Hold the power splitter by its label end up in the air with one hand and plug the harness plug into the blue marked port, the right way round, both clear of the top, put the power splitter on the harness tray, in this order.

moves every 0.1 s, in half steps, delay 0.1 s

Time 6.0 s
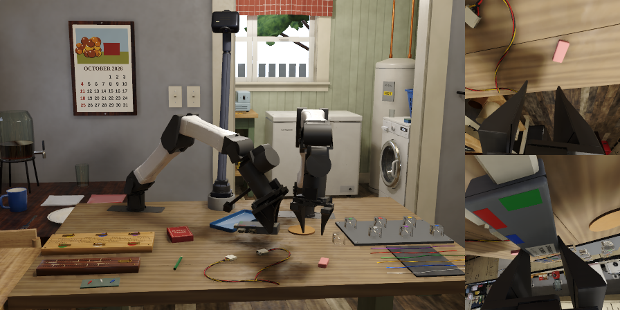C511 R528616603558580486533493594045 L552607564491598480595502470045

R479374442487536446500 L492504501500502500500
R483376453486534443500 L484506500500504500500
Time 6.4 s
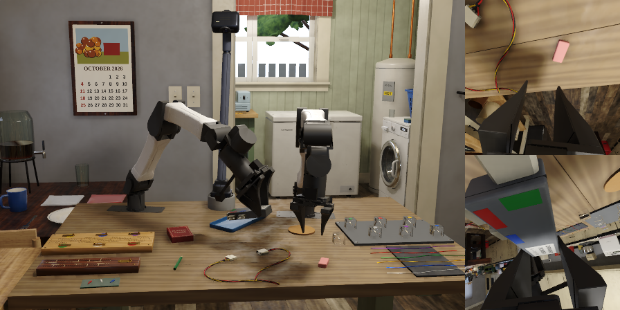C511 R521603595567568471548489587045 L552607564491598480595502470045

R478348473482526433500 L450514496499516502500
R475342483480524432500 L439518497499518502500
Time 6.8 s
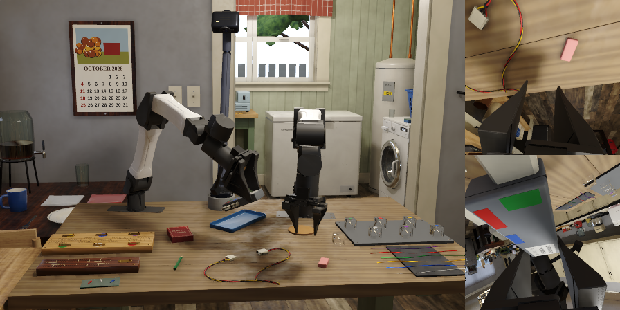C511 R514589593576548457558479579045 L545607564490597479593502464045

R465352525481514430500 L412534500499528502500
R460354539480510429500 L407540503502530501500
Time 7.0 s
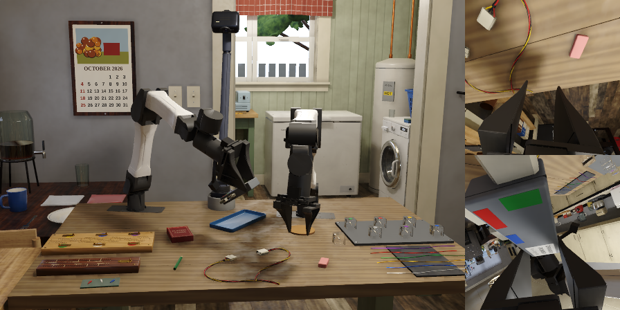C511 R512583594579540453559475577045 L541607564489597479592502460045

R455356551480508429500 L403546508502532501500
R450360566480504429500 L400548513503532500500
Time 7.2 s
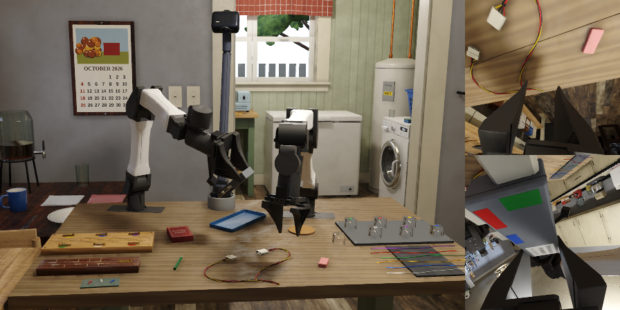C511 R507576597582525448558468575045 L533608565487597479588502452045

R447362579478500428500 L398546517502532501500
R444368591478496428500 L394544521502534501500
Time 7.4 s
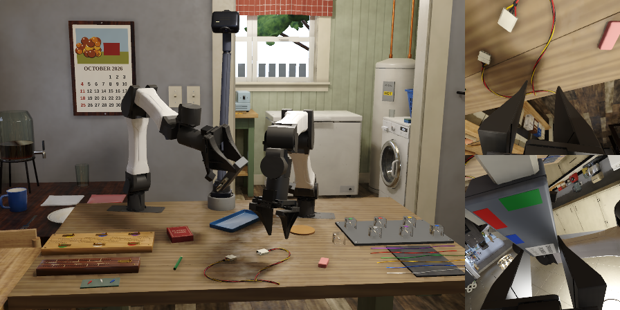C511 R503570602583513446555462575045 L526610566485597480584502446045

R439376603478494428500 L393544525502534501500
R435386616477490429500 L396548531502534501500
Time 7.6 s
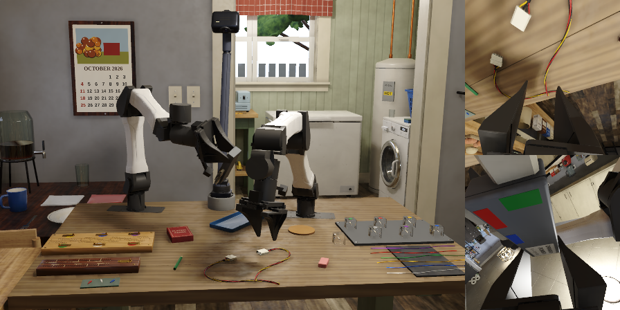C511 R500565607584503446551458576045 L520611567484597480581501441045

R430394625477486432500 L399550533502534501500
R429406629477482435500 L409552534500530500500
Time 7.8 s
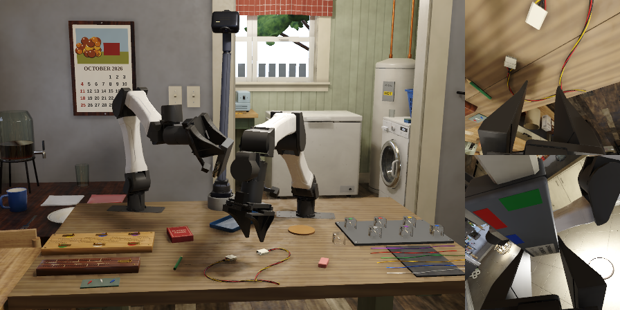C511 R495560617584486447542453578045 L510614570481596481574501433045

R429416629476480439500 L423556530500526500500
R438428613480482447500 L446558522503520500500
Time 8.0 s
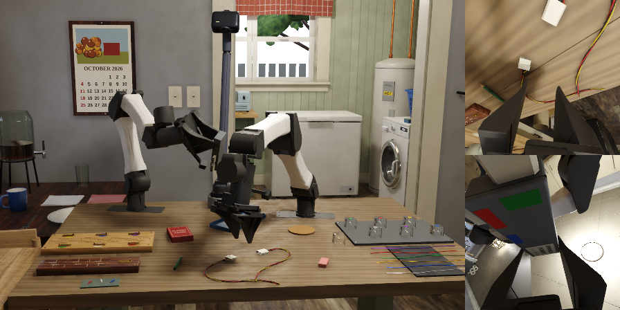C511 R491557623583477449536451580045 L505615572480596482570501429045

R450442590483486459500 L471558512503512500500
R467452562485488471500 L486548504
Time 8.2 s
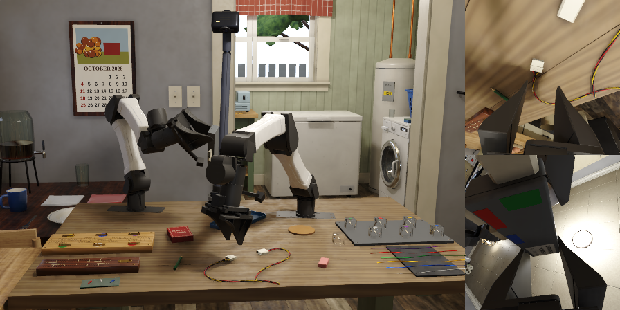C511 R486554632581466453527451583045 L500617575479596483566501425045

R481462537489492479500
R489472522
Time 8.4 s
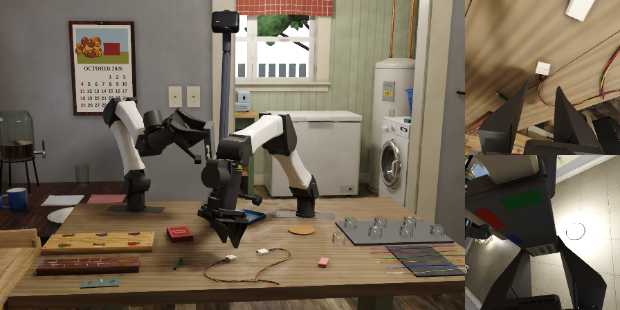C511 R484551637580458456521451585045 L498620576479596484565501424045

L497524497
hold
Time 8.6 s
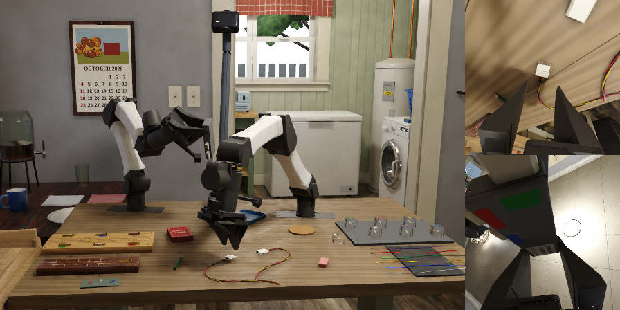C511 R483550638579456458519452586045 L498620576479596483565501424045

L497522500498500499500
L497522500497498497500
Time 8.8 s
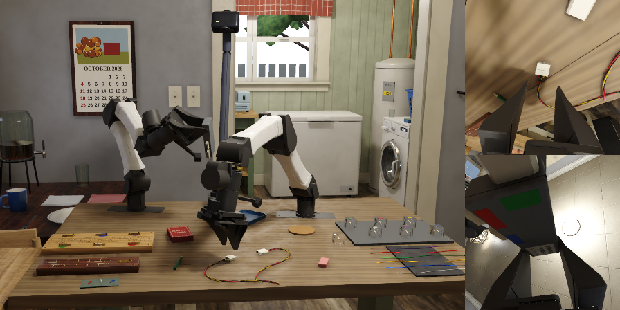C511 R483549638579455458518452586045 L498620575478596483565501424045

L496526499494496498500
L495524496491494498500
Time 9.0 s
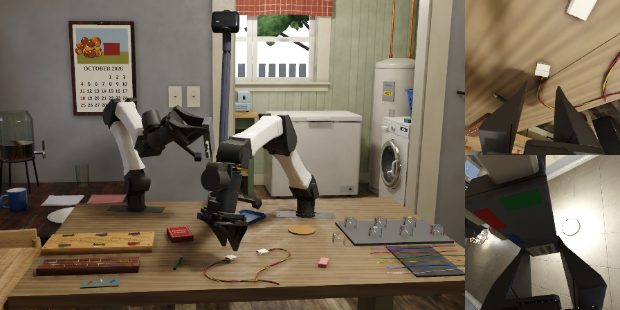C511 R483549638579455458518452586045 L498622576478596483565501424045

L491522495
L490518494490496502500
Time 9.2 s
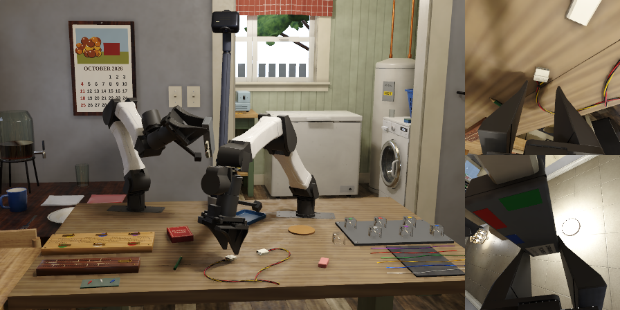C511 R483549638579455458518452586045 L498624576480596483566500424045

L488510492
L489504491
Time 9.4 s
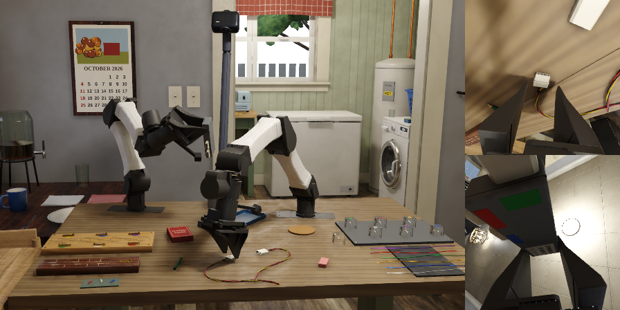C511 R483549638579455458518452586045 L498627576481596482566499425045

hold
L491492492492498503500
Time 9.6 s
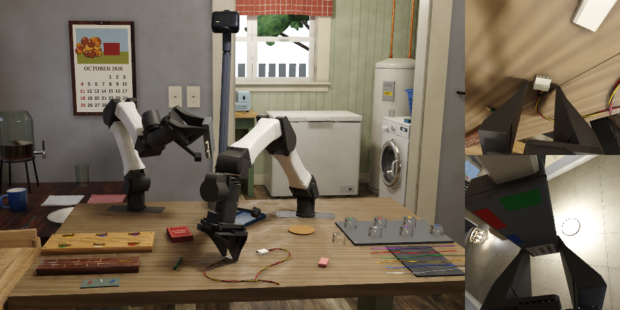C511 R483549638579455458518452586045 L498628576480596481566499425045

hold
hold
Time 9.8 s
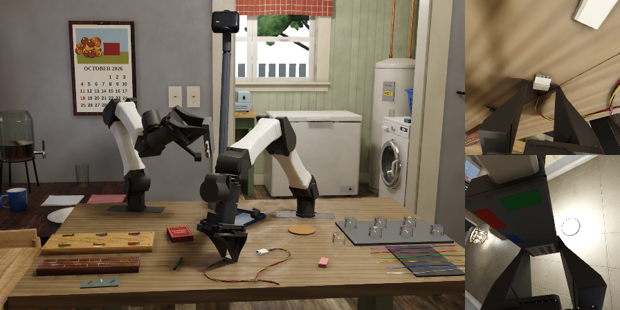C511 R483549638579455458518452586045 L497628575480596480566499425045

R495492506 L496490499496498502460
R496492505497500497500 L496490499496500502460
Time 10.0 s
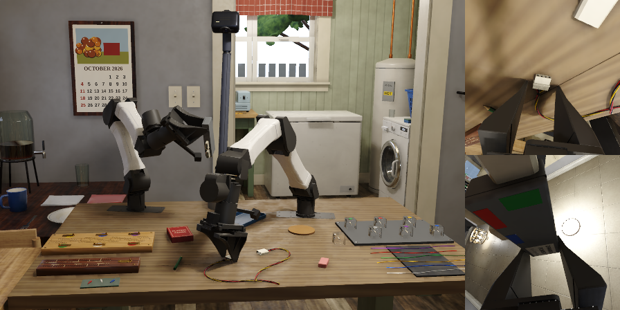C511 R483549638579455458518452586045 L497628575480596480566499425045

R496494502 L497488497497500500464
R496496499500500497500
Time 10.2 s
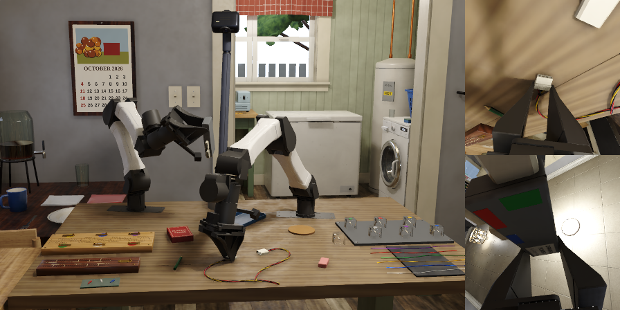C511 R483549638579455458518452586045 L497629575479596480566499425022

R497498497
R497498495501502498500 L498486499
R494494489501504496500 L498472499
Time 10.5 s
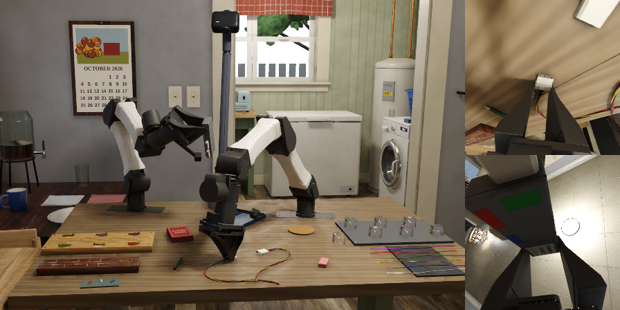C511 R483549638579455458518452586045 L497629575479596480566499425022

R493490483502506494500 L497454497499500502500
R491488476504506493500 L491428498498496506500
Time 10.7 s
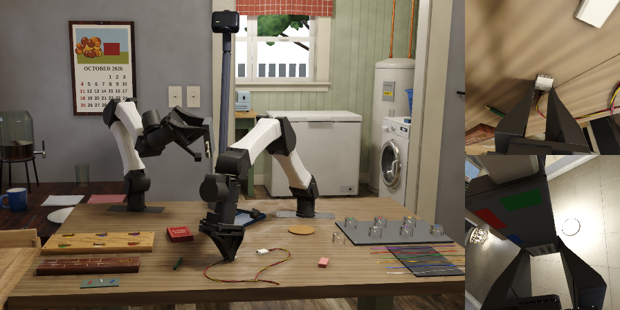C511 R483549638579455458518452586045 L497628576480596481566499425022

R490486472504508493500 L481408497497490513500
R490482475502508491500 L469410502497480524500
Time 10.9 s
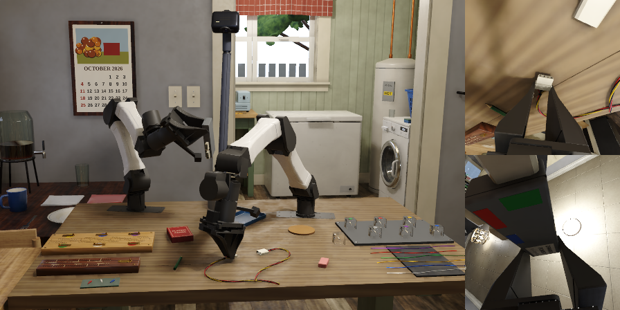C511 R483550637579456456519450584045 L497625575479596480567499425022

R490476481 L460418510499472534500
R491472486 L448424513500466543500
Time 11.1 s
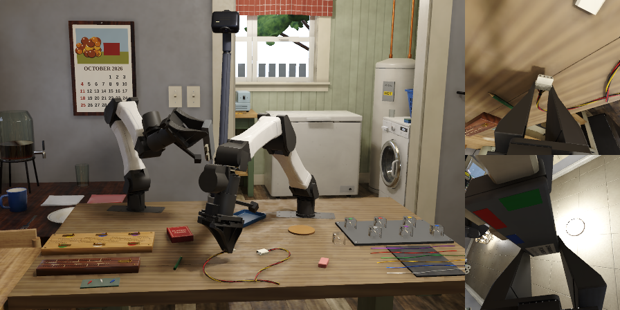C511 R483551635578457455520448583045 L495621575476595479569501428022

R491470486496504489500 L440428511500464548500
L434436508502462552500
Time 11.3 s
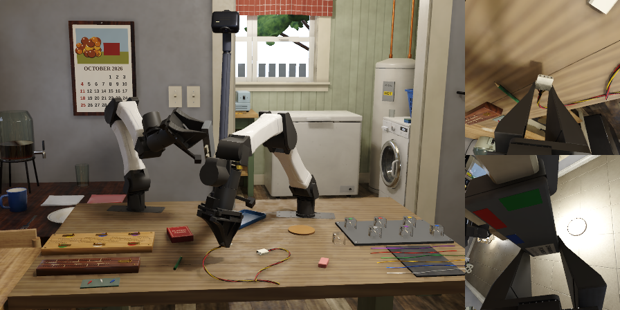C511 R483552635578458454520448583045 L493617575472593478573505432022

R491468492 L429442505505462555500
R491468492495504490500 L429442505506464556500
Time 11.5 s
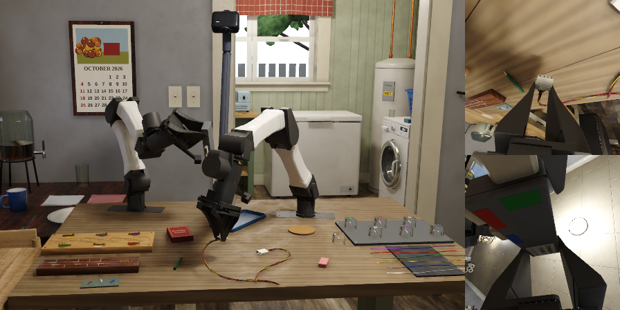C511 R483552634578458453520447582045 L490614576465591476577513438022

L429438505507466559500
R491468492 L430430507508466560500
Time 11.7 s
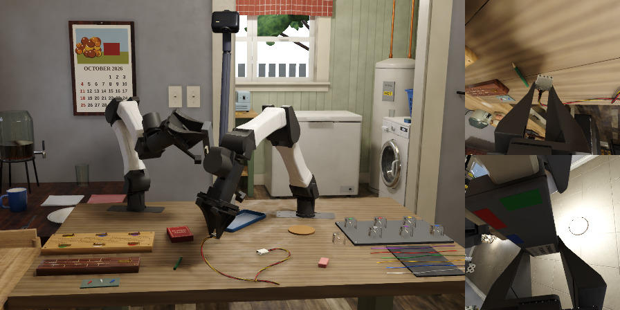C511 R483552634578458453520446582045 L486612577457587475581525447022

R492468491 L431422509510468562500
R492468491495506490500 L433418510511470563500
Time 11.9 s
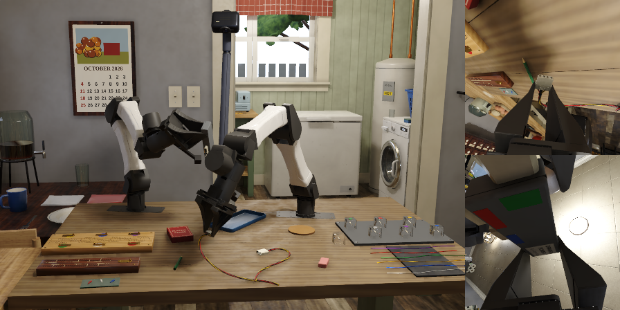C511 R483552633577458453520446582045 L482610579449582474581536454022

R492468491 L436416513512472562500
R492466491 L442418518517474560500
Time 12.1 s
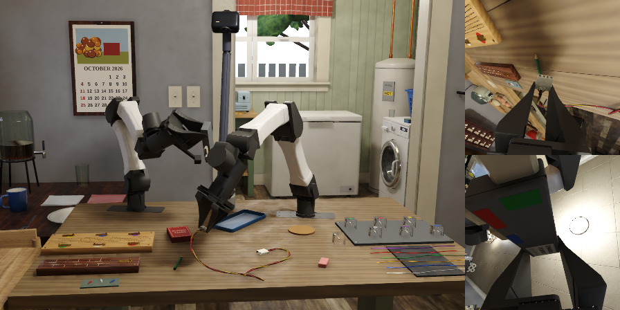C511 R482552633577458453520446582045 L479607580444578473580544460022

R492466491 L446418522519476560500
R492468491495504490500 L449418527524478561500
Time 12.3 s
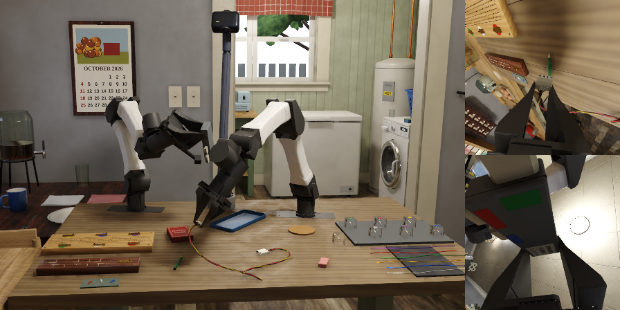C511 R482552633577458452521446581045 L475603582435571472576557469022

R494468489 L454418531527480561500
R492466488 L458416535529484558500
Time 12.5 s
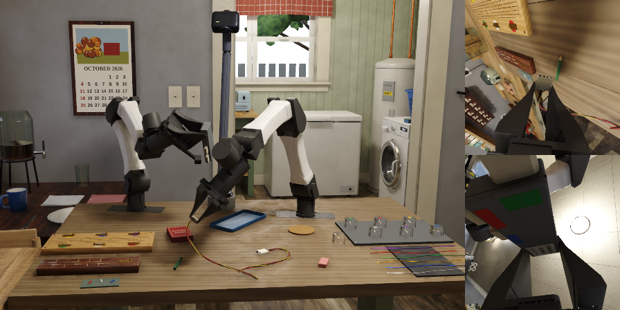C511 R482552633577458452521445581045 L473601583431567473572565475022

R492466488494504489500 L464416538531486556500
L471414542532490557500
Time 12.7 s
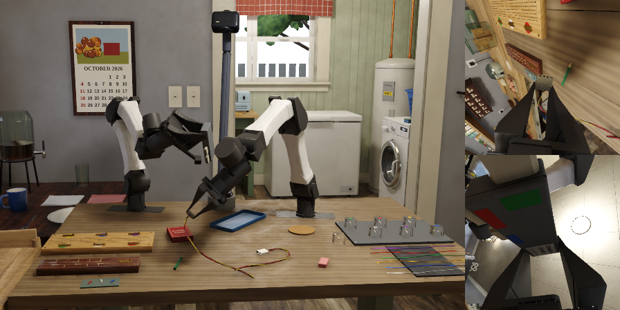C511 R482553632577459451521445581045 L470598587423559475563576485022

R492464491494504489500 L476414548533492556500
L482414554536494556500
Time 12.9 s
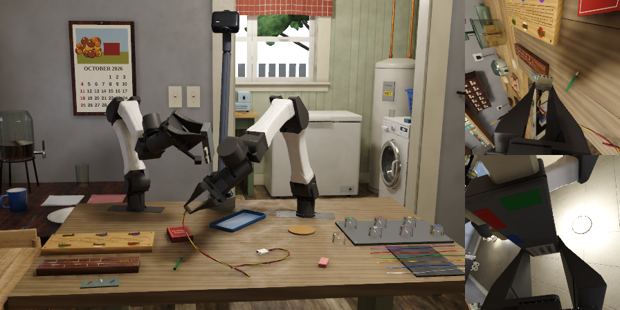C511 R482553631577458451521444580045 L469595590418553477555583494022

R492464491 L488412556538496554500
R491464489494506489500 L494408558539500553500
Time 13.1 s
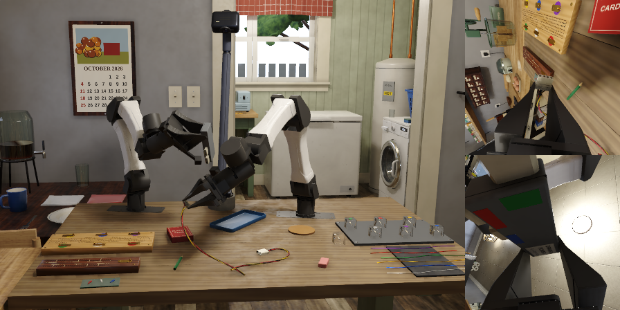C511 R482553631577458451521444580045 L468593592415548479549587501022

R489464488 L501408562540502551500
R489464488 L508408566541506550500
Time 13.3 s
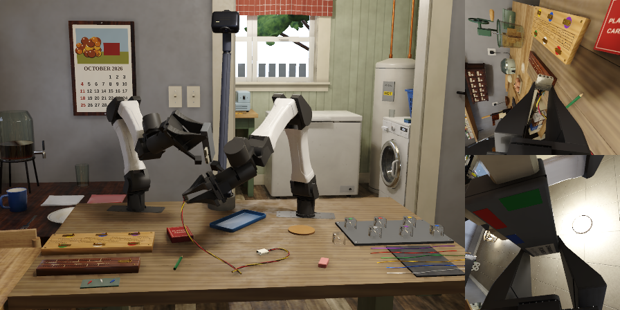C511 R482553631576458451521444580045 L467588598410540483538592513022

R489464488 L515412571544510547500
R491466486494504489500 L522416578545512542500
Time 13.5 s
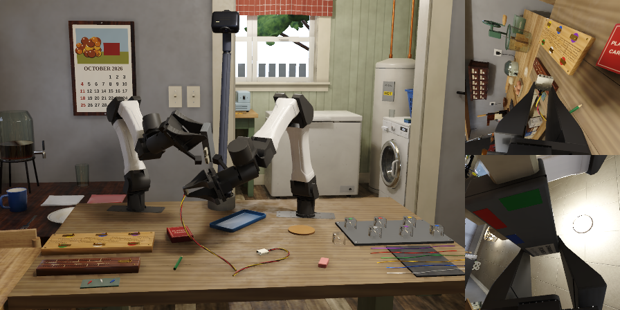C511 R482553631576458450521444580045 L468585602406532487529593522022

R492466488 L527420582545514540500
R491468486 L531426580542514534500
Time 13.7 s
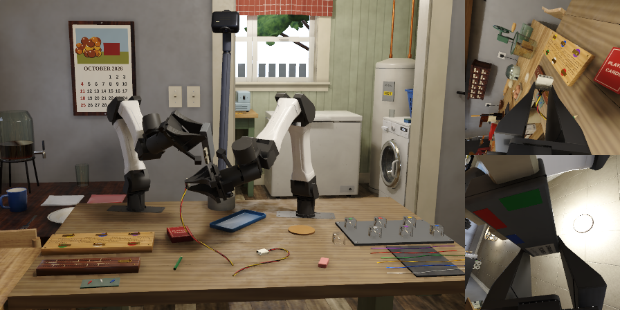C511 R482553630576458450522443580045 L469582606404527491524592530022

R491468486 L529434576536514529500
R489468485 L522444562524512521500
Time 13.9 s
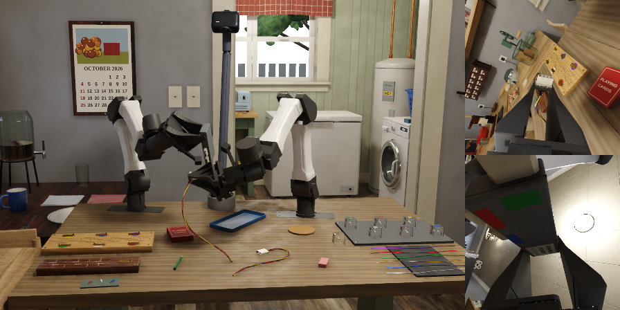C511 R482553629575458449522443579045 L471578613402520497517589542022

R492470488491500492500 L516454549515508513500
R492468493
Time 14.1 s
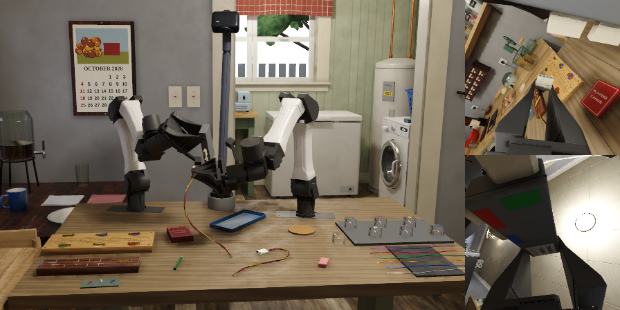C511 R481554628575458448522442579045 L473576616401517500515587547022

hold
R496466502
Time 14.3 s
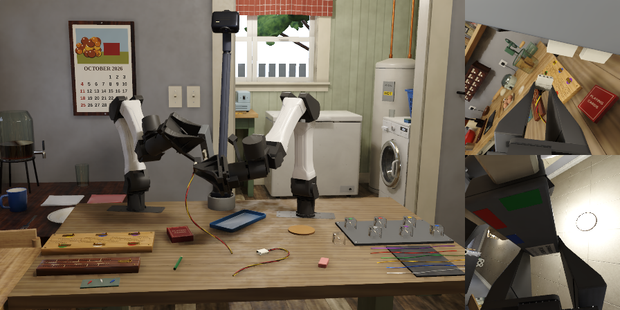C511 R481554627575458448522442578045 L474573618401515501514586549022

R496466502488498492500
hold
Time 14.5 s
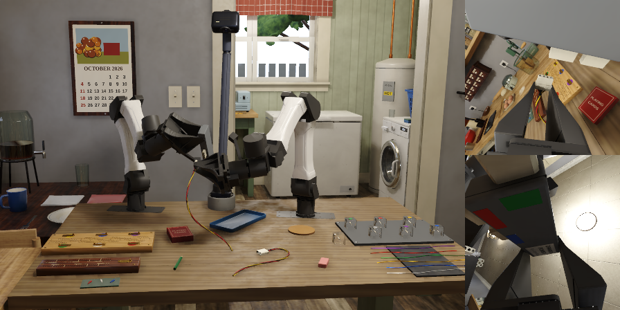C511 R481554627575458448522442579045 L474573618401515501513586549022

hold
R493470499490500494500 L503488518499506504500
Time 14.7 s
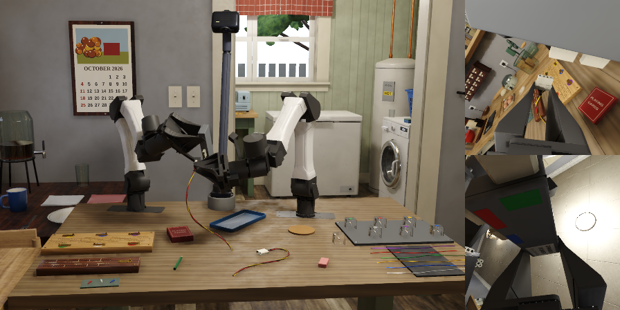C511 R481554627575458449522443579045 L474573618401515501513586550022

R490470496491502495500 L501484523499510507500
R485474492492504493500 L502482525499512507500
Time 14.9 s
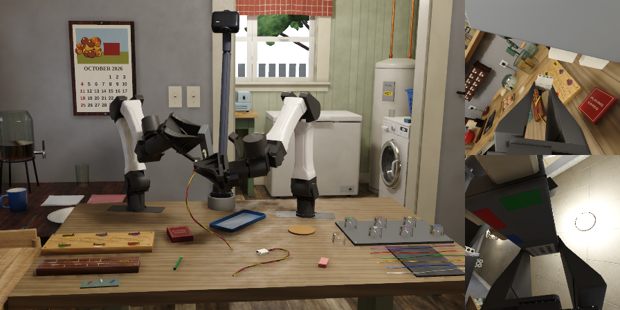C511 R481554627575458449522443579045 L474573618401515501513586550022

R484476491494506495500 L502482525499512507500
R484476491 L502482525499514507500
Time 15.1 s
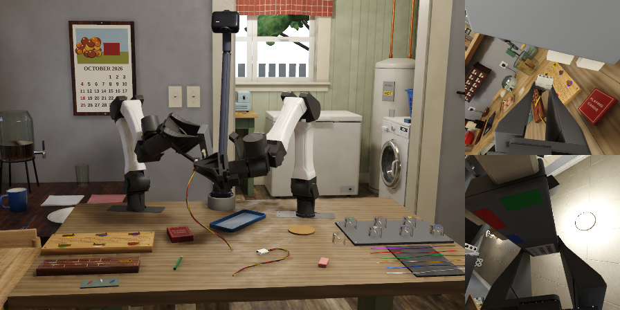C511 R480554626574458448523443579045 L474572619401514503513586550022

R485476492494506495500 L503482524498512509500
R485476492 L503482524496512507500
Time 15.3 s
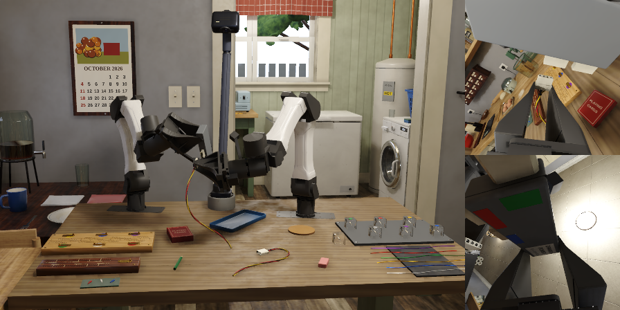C511 R480554625574458447523443579045 L474572620401513505514586550022

R487476494494504495500 L501482523496512507500
R486476495
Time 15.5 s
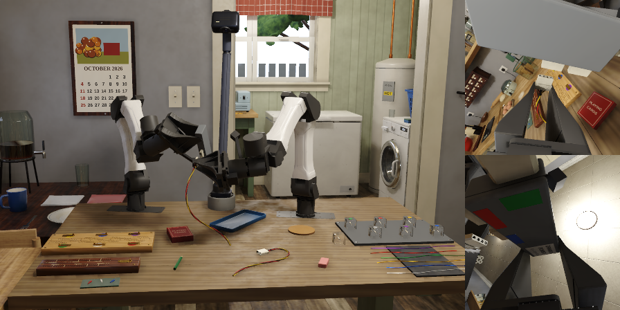C511 R479554625573458446524443578045 L474571621401512507513586549022

R487476497 L501488520
R490476499494502495500 L501488517499508504500
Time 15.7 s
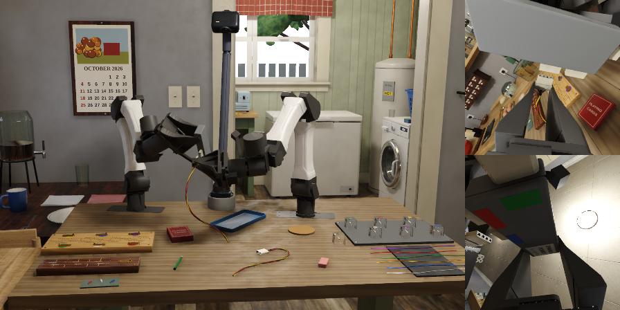C511 R478554624572458446525443578045 L474570622401511508514586548022

hold
hold
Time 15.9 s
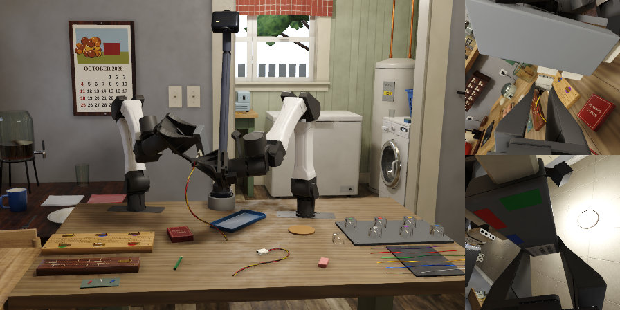C511 R478554624572458445525443578045 L474570622401511509514586548022

L501490511
hold
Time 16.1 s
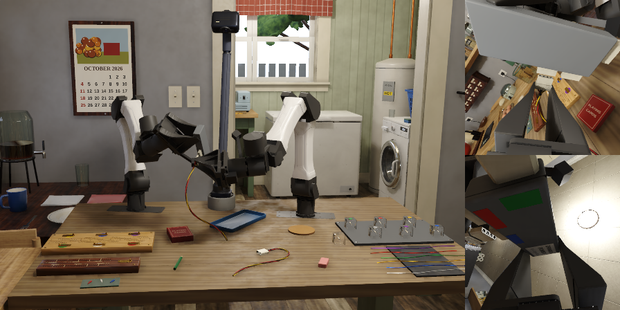C511 R478554624572458445526443578045 L474570622401511510514586549022

R495478503491502498500 L501488511496506505500
R494478500489502498500 L501486514493506508500
R494478500487504499500 L501484514491506508500
R494478500486504501500 L501484514491506508500
